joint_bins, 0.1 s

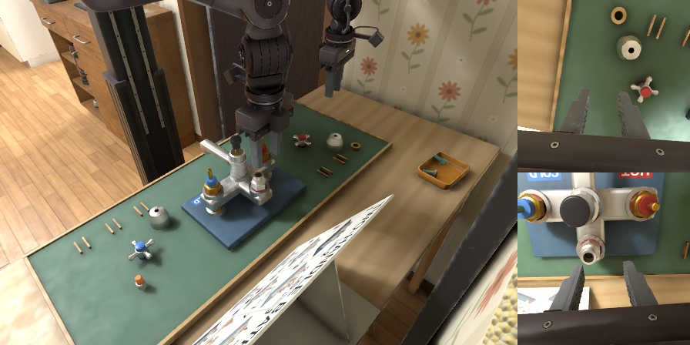R joints 89 -2 -112 63 -69 9 147, 522 30 163, 0 0 -100, -18 98 0, 44. L joints 94 67 -117 106 -67 -5 -36, 418 341 159, 0 0 -100, 28 -96 0, 32. Torso joints 837. Base. Camera 934 -297 580, -60 45 -66, 62 78 -4

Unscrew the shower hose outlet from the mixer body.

125 131 128 129 129 126 130 103 128 128 128 128 128 128 128 75 128 128 128 128
